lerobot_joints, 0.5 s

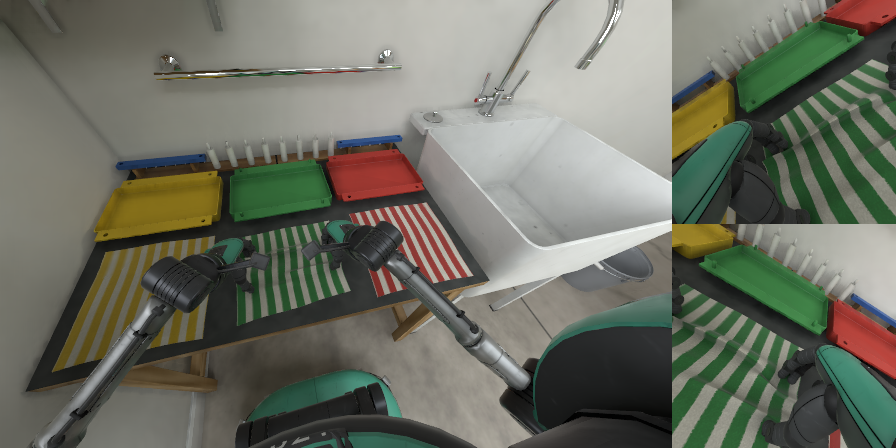R joints 7 25 -26 129 5 -77 41, 432 -97 16, 3 17 -99, 100 -1 3, 54, tips 16 14 125, 23 83 126, 6 83 124, -10 40 63, -21 39 57. L joints 12 32 -32 129 8 -76 48, 431 96 16, 2 -16 -99, -100 1 -2, 77, tips 15 -1 124, 24 -92 125, 6 -94 126, -10 -40 66, -22 -39 60. Torso joints 200. Base. Head -14 42. Camera 154 -20 501, 59 -18 -79, -24 -97 4
{"right_j1.pos": 7.0, "right_j2.pos": 24.5, "right_j3.pos": -26.5, "right_j4.pos": 128.5, "right_j5.pos": 4.9, "right_j6.pos": -76.7, "right_j7.pos": 40.6, "right_grip.pos": 56, "right_thumb_x.pos": 16.0, "right_thumb_y.pos": 13.6, "right_thumb_z.pos": 124.9, "right_index_x.pos": 22.8, "right_index_y.pos": 82.6, "right_index_z.pos": 126.2, "right_middle_x.pos": 5.8, "right_middle_y.pos": 82.9, "right_middle_z.pos": 124.4, "right_ring_x.pos": -9.8, "right_ring_y.pos": 39.7, "right_ring_z.pos": 63.0, "right_little_x.pos": -21.3, "right_little_y.pos": 39.0, "right_little_z.pos": 57.3, "left_j1.pos": 11.7, "left_j2.pos": 31.6, "left_j3.pos": -31.9, "left_j4.pos": 128.6, "left_j5.pos": 7.6, "left_j6.pos": -76.5, "left_j7.pos": 47.6, "left_grip.pos": 81, "left_thumb_x.pos": 15.1, "left_thumb_y.pos": -0.8, "left_thumb_z.pos": 124.0, "left_index_x.pos": 23.9, "left_index_y.pos": -92.3, "left_index_z.pos": 125.1, "left_middle_x.pos": 6.2, "left_middle_y.pos": -93.9, "left_middle_z.pos": 125.5, "left_ring_x.pos": -10.1, "left_ring_y.pos": -40.1, "left_ring_z.pos": 66.0, "left_little_x.pos": -21.6, "left_little_y.pos": -39.0, "left_little_z.pos": 59.9, "t1.pos": 200.4, "forward.pos": 0.0, "left.pos": 0.0, "turn_left.pos": 0.0, "pan.pos": -14.0, "tilt.pos": 42.0}

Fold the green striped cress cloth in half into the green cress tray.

{"right_j1.pos": 6.8, "right_j2.pos": 24.6, "right_j3.pos": -26.6, "right_j4.pos": 128.1, "right_j5.pos": 4.4, "right_j6.pos": -75.8, "right_j7.pos": 40.7, "right_grip.pos": 32, "right_thumb_x.pos": 15.4, "right_thumb_y.pos": 26.4, "right_thumb_z.pos": 122.9, "right_index_x.pos": 23.7, "right_index_y.pos": 72.0, "right_index_z.pos": 124.7, "right_middle_x.pos": 5.9, "right_middle_y.pos": 72.9, "right_middle_z.pos": 124.2, "right_ring_x.pos": -9.8, "right_ring_y.pos": 40.8, "right_ring_z.pos": 57.3, "right_little_x.pos": -20.8, "right_little_y.pos": 39.8, "right_little_z.pos": 52.7, "left_j1.pos": 11.9, "left_j2.pos": 31.5, "left_j3.pos": -31.9, "left_j4.pos": 128.3, "left_j5.pos": 8.0, "left_j6.pos": -76.5, "left_j7.pos": 47.4, "left_grip.pos": 55, "left_thumb_x.pos": 15.2, "left_thumb_y.pos": -17.6, "left_thumb_z.pos": 124.2, "left_index_x.pos": 22.9, "left_index_y.pos": -83.7, "left_index_z.pos": 125.4, "left_middle_x.pos": 6.4, "left_middle_y.pos": -85.8, "left_middle_z.pos": 125.2, "left_ring_x.pos": -10.1, "left_ring_y.pos": -40.1, "left_ring_z.pos": 63.0, "left_little_x.pos": -20.4, "left_little_y.pos": -39.0, "left_little_z.pos": 56.8, "t1.pos": 200.1, "forward.pos": 0.2, "left.pos": 0.0, "turn_left.pos": 0.0, "pan.pos": -14.0, "tilt.pos": 41.9}
